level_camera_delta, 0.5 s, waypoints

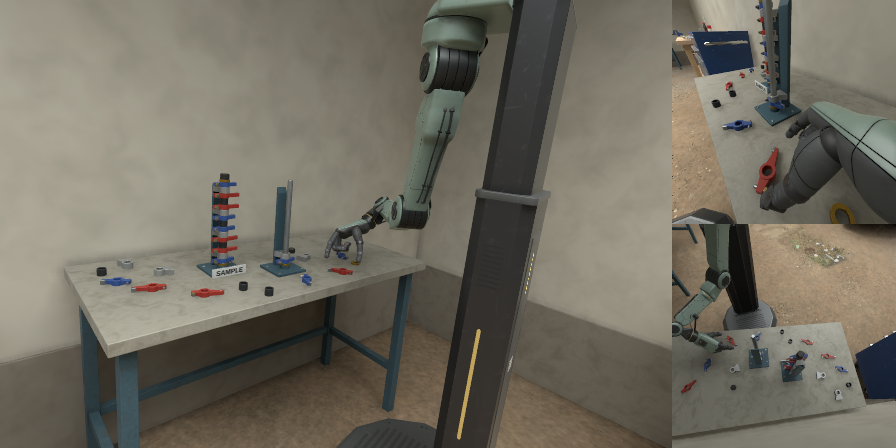R 63 409 1337, -11 82 -57, -98 -1 19, 68, tips 19 -3 148, 19 115 150, 8 52 89, -13 48 80. Base. Camera 1205, 2 21 98, 100 -9 0

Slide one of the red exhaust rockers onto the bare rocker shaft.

R495540475500502499499t500500500m500500500r500500500
